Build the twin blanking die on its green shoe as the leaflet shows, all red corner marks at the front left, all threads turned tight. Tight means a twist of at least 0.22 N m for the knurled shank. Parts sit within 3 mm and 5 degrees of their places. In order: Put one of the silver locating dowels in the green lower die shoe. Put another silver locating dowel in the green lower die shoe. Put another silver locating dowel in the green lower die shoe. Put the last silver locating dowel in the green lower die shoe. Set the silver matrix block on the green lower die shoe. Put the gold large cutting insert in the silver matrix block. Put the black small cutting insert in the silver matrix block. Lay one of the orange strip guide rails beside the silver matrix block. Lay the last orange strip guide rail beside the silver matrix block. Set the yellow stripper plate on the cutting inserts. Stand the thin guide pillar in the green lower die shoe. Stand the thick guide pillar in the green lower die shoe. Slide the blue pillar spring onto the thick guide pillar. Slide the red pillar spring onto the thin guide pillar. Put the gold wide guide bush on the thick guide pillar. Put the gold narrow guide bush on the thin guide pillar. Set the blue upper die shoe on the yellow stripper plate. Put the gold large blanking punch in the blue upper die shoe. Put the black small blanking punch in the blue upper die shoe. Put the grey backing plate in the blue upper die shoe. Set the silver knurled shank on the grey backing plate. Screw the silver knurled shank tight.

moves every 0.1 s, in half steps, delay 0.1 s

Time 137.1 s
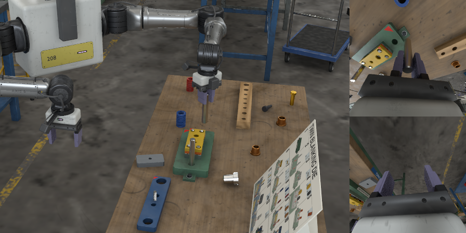C529 R422720598500600500401499517072e341664594 L535717664500600501581500559022e543668745

L480506464
L489506481
L496504492
L500500497
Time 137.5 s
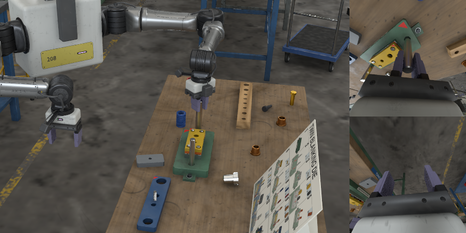C529 R422720598500600500401500517072e341665594 L529718656500600500581500559022e542667736

hold
hold
hold
L503508500
L504518501
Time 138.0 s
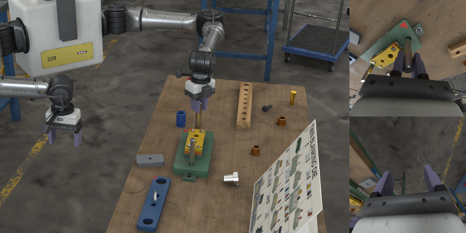C529 R422720598500600500401500517072e341665594 L529719655500600500581500559022e542667736

L503520500
L502516501
L500516500
L500520500
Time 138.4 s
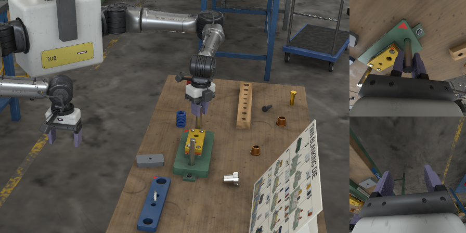C529 R422720598500600500401500517072e341665594 L530723655500600500581500558022e542669736

L500524500
L500518500
L503510500
hold
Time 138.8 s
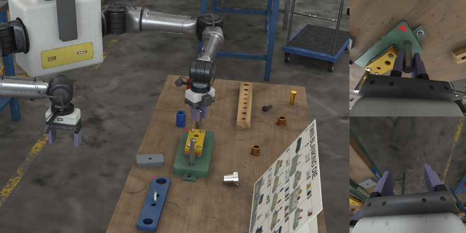C529 R422720598500600500401500517072e341665594 L530728655500600500581500558022e542671735

hold
L500498500
L500500500498500499510
L500500500498500499508
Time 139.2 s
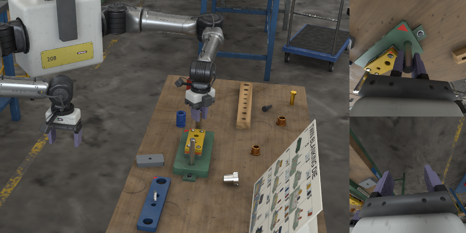C529 R422720598500600500401500517072e341665594 L530728655500600500581500558022e542672735

hold
hold
L500498500
L500488500
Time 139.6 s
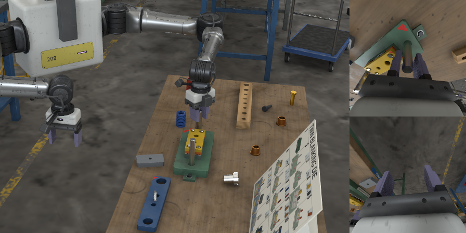C529 R422720598500600500401500517072e341665594 L530728655500600500581500559030e542672736

L500474500
L500460500
L498454506502500501522
L482472532502508501500
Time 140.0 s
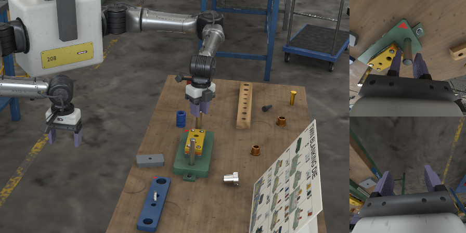C529 R422720598500600500401500517072e341665594 L530722655500600500581500559030e542670736

L464498564500516500500e507496555
L455526582500522500500e505504568
L454540583500526500500e505508568
L457546576500526500500
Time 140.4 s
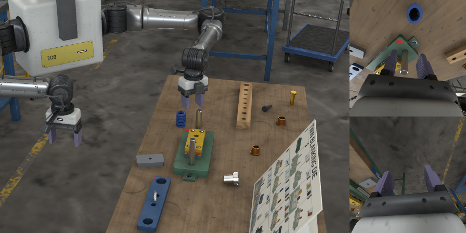C529 R422721598500600501401500517072e341664594 L523723668500600500588500548051e543668745

L461540568500522500500
L472534552502514501500
L481522533
L490512515
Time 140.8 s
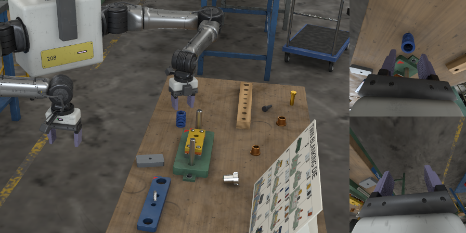C529 R422720598500600500401500517072e341664594 L516730680500600500593500536052e543672756

hold
hold
hold
L503512500
L503526500500502500500
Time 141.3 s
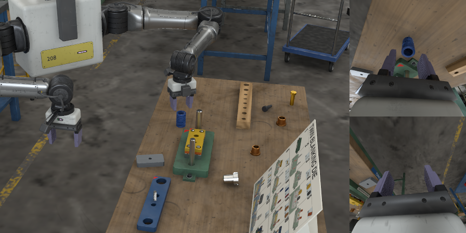C529 R422720598500600500401500517072e341664594 L515731682500600500593500536052e543672758

L503536500
L500538500
L500530500
L500518500
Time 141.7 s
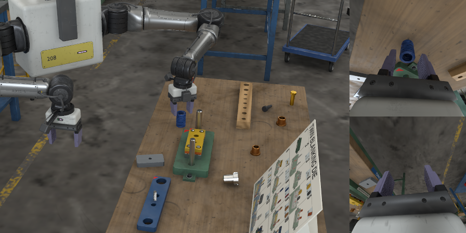C529 R422720598500600500401500517072e341664594 L515738682500600500594500535052e543675757

hold
L500502500
L500500500500500500460
L500500500500500500460
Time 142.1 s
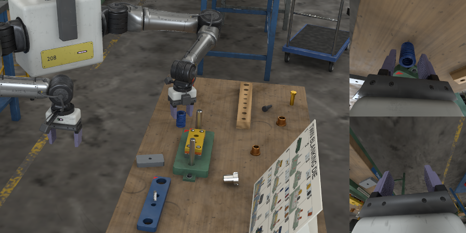C529 R422720598500600500401500517072e341664594 L515740682500600500594500535052e543676757

L500500500500500500460
L500500500500500500460
L500500500500500500463
hold
